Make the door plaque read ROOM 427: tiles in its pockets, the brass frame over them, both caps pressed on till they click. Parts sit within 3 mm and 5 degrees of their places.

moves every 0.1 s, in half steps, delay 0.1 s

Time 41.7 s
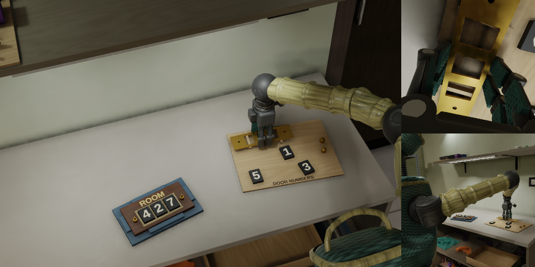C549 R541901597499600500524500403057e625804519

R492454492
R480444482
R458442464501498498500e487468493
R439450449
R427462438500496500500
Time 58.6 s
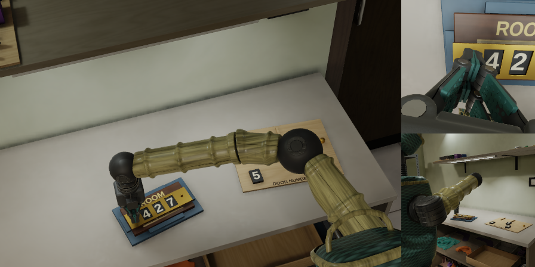C549 R438892514499600501597501524000e553805500

R500550500
R500552500
hold
hold
R500538500
R500524500499500498527
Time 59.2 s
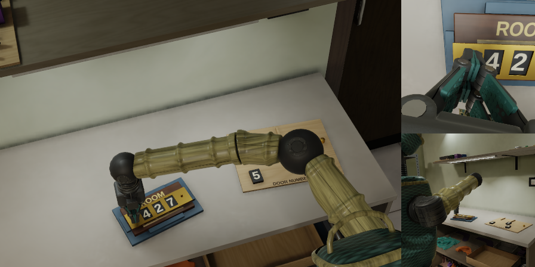C549 R438892514499600501597501524000e554805500

R502500501
R505476503
R526462513e530478512
R551458526e552474524
R576470541e572472531
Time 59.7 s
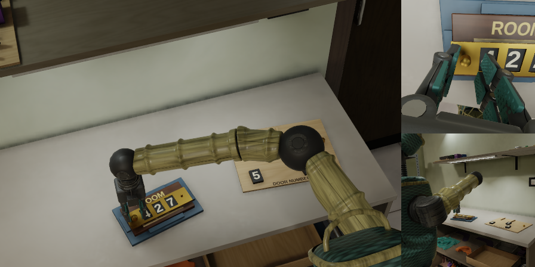C549 R442887516500600501597500524033e560800502

R589482546e584476534
R596486550e592480534
R598488551e591482530
R598494551e590486526
R598498551e591490524
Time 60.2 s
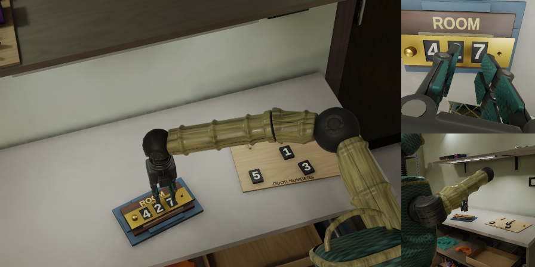C549 R467882528499600501597501524033e584794511

R600498551e590490519
R600498551e589494517
R598500551e588496513
R596500550e584498510
R598502551e585502508
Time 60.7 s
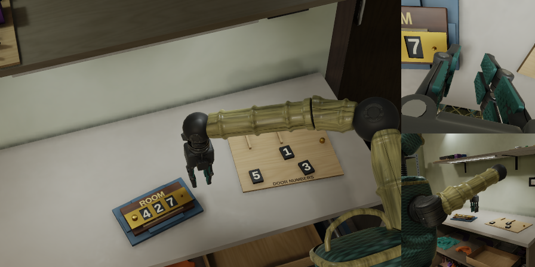C549 R494882542499600501597501524033e609792515

R600504551e583504505
R600504551e580504502
R596504550e579506500
R596506550e577508497
R597508548e574508495
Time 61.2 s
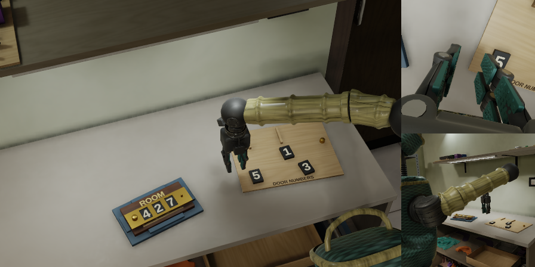C549 R521883556499600500597501524033e632794515

R599506549501498498500e574510493
R596506550e570510492
R596508550e567512491
R598510551e565512488
R598510551e563516488
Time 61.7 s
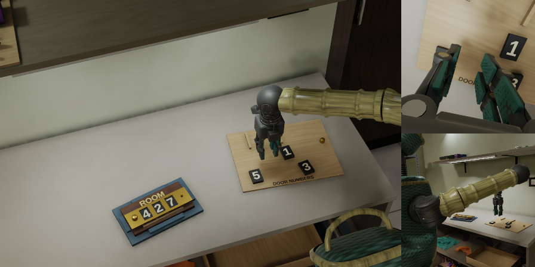C549 R548885570500600500597500525033e652797513

R596510550500500500500
R596514550
R595514550e549516488
R591514547e546522489
R586516543e540520490
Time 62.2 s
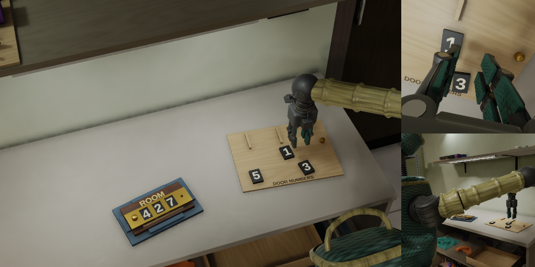C549 R575889584500600500597500525033e667802509

R569516535e531518492
R556516529e522514493
R540514521
R528514513
R513512505
